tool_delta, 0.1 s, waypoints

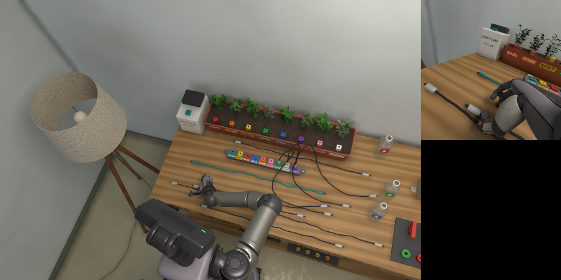R -289 1625 579, -52 84 14, 26 0 96, 14, tips 14 20 90, 14 59 91, 6 36 62, -8 34 55. Base. Camera 2460, -13 89 45, 99 15 0

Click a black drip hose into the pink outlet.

R503497518499499500489t501511497i501490497m500500499r500500498 B500500500
